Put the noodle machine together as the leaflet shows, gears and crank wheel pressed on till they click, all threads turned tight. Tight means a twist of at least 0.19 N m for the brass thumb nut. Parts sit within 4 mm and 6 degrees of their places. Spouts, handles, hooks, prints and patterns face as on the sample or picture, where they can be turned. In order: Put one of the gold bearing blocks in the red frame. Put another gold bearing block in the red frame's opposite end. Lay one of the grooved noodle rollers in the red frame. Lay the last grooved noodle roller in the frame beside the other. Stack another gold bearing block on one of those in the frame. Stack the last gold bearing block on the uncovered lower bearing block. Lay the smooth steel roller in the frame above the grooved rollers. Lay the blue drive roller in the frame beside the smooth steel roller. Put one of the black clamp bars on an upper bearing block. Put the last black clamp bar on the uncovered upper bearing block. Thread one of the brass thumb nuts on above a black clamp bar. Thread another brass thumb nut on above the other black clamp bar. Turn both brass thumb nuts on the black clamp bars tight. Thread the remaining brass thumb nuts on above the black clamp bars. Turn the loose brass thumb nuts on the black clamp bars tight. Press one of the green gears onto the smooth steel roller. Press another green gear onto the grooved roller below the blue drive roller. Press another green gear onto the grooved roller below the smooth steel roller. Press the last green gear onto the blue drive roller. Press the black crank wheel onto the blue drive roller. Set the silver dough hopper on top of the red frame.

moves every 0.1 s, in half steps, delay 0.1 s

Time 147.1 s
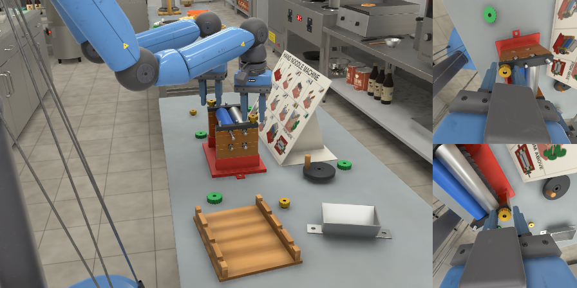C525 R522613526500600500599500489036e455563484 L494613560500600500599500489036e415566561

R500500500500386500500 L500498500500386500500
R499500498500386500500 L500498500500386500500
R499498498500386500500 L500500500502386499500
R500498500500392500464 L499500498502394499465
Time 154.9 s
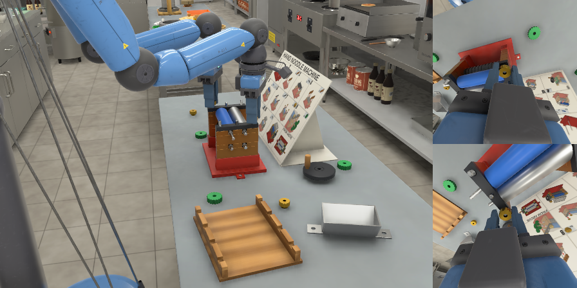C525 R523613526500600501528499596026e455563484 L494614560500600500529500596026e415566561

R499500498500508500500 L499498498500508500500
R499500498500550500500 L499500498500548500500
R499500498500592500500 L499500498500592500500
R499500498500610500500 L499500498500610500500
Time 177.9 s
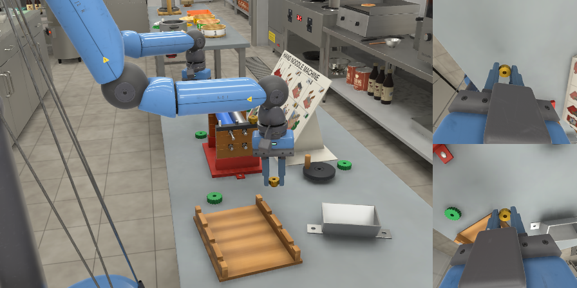C525 R530636483505600499600495494026e449568467 L481636626499600500596501471026e414564583

R422436532494434494500 L551454406500428500500
R420432525492434498500 L551454406498428501500
R421432523493434499500 L550452409497430499500
R427434533493434504500 L549452407499430498500
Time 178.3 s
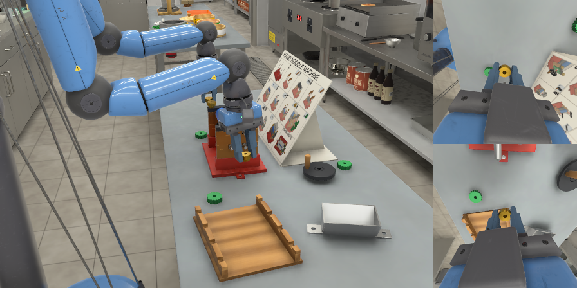C525 R513621490511599499590490542026e431572465 L492626605500600500597500524026e417564576

R436440549495434507500 L549454407500428500500
R453454572496436509500 L550454409500430500500
R467468589497440511500 L549456411498432501500
R480480593497450511500 L544462421498438501500
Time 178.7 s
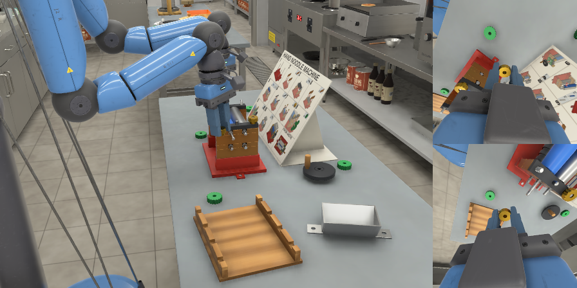C525 R499608500508600499560495580026e427573465 L502615584500600500571500570026e424561570

R490490585499460510500 L539468433499448498500
R495496569501470506500 L529474445499458498500
R495500553503478505500 L520480457500466500500
R496504534502486504500 L514488472500478500500
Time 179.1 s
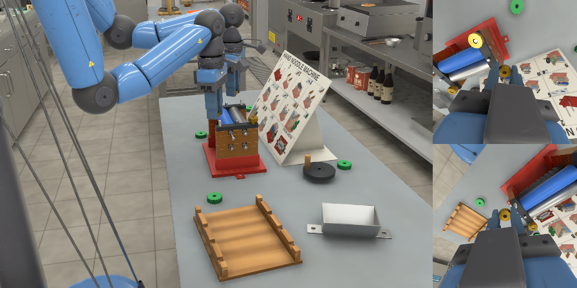C525 R497606518502600499533500595026e435571473 L511608569500600500538500593026e431557565

R500504521501494502500 L508496482500488500500
R500502509500498500500
L502500499500498500500
L500500500
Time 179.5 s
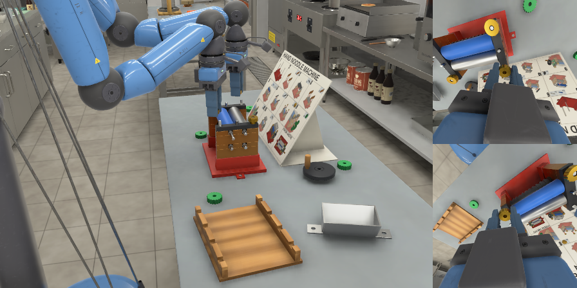C525 R496607524500600500526500596026e437571475 L513607564500600500527500596026e434556563

hold
hold
hold
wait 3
R508502498 L509500500
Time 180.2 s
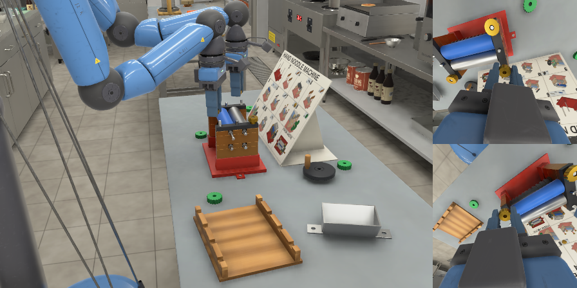C525 R496607524500600500526500596026e437571475 L513607564500600500526500596026e434556563

R518502495 L515502499
R519506494499500503500 L514506497497500499500
R513510495 L510510497
R505512497 L506512499
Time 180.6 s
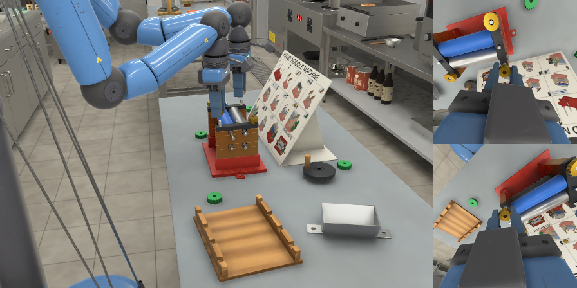C525 R499608523499600500526500596026e438570476 L516608564500600499526501596026e436554563

R500512500 L500510500
R497510499 L498508501
R497506499 L498506501
L500504500
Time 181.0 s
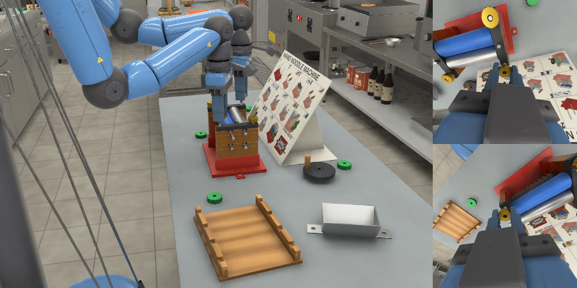C525 R500610523499600500526501596026e439570476 L516610564500600499526501596026e436554563

R502502499
hold
hold
R500502500 L500502500
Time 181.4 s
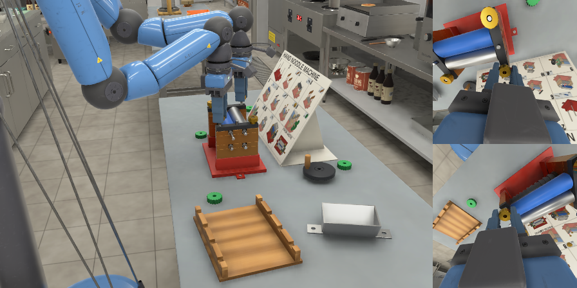C525 R500611523499600500526501597026e438570476 L516611564500600499526501596026e436554563

R500508500 L500508500
R500510500 L500510500
R500510500500506500500 L501510502502508499500
R500506500500548500500 L501506502502548499500
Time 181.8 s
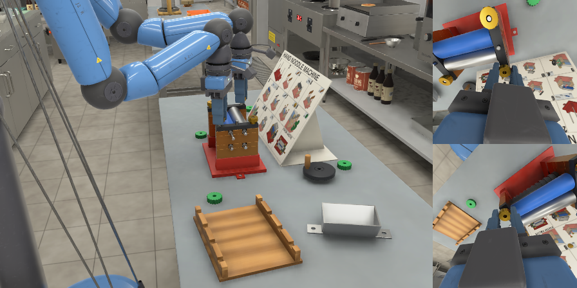C525 R500612523499600500526501596026e438570476 L516612564500600499526501596026e436554563

R499504498500592500500 L501504502500590500500
R499504498500610500500 L501504502500610500500
R499504498500614500500 L501504502500614500500
R499504498500614500500 L501504502500614500500
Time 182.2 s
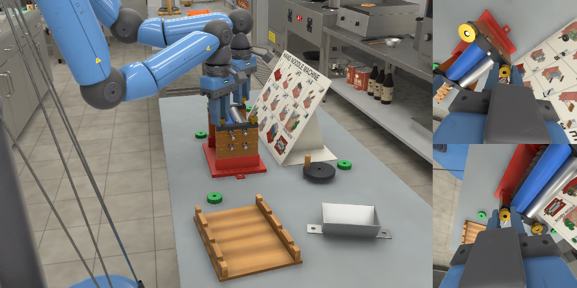C525 R500613523500600500573500568025e438570475 L516613564500600499574501568026e437553563

R499504498500614500500 L501504502500614500500
R499504498500616500500 L501504502500616500500
R499504498500616500500 L501504502500616500500
R499504498500614500500 L501504502500614500500
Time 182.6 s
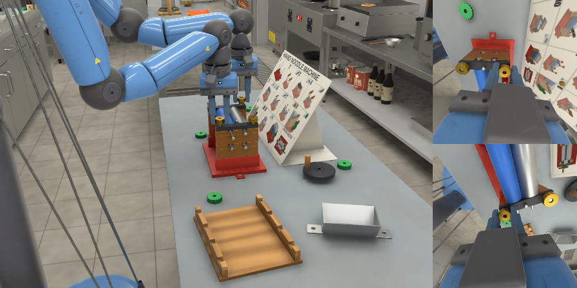C525 R500613523500600501599500488025e438571475 L516613564499600499599501488026e437553563

R499504498501614502500 L500504500500614500500
R499504498501616502500 L500504500500616500500
R499504498499616503500 L500504500500616500500
R497504499501614502500 L500504500500614500500
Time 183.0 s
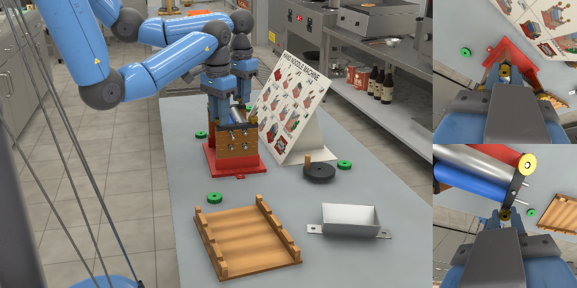C525 R500613523501600501556500417025e437571475 L516613564499600500555501417026e437553563

R497502499500614500500 L500504500500614500500
R498502501501614502500 L498504501500616500500
R498502501501616502500 L498504501500616500500
R500502500500616500500 L498504501500614500500
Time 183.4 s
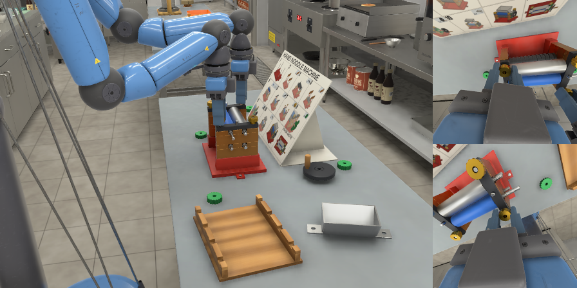C525 R500613523501600500474500404025e437571475 L516613564500600501473501404026e437553563

R500502500500614500500 L498504501500614500500
R500502500500614500500 L499504503500616500500
R500502500500616500500 L499504503500616500500
R500502500500616500500 L499504503500614500500
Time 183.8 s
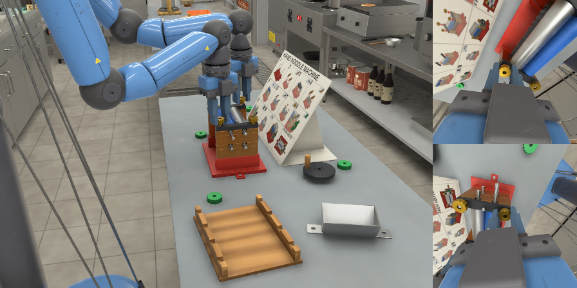C525 R500613523501600500409500458025e438571475 L516613564500600501409501458026e436554563

R500502500500614500500 L499504503500614500500
R500502500500612500500 L499502503500614500500
R500502500500606500500 L499502503500608500500
R500502500500566500500 L499502503500568500500
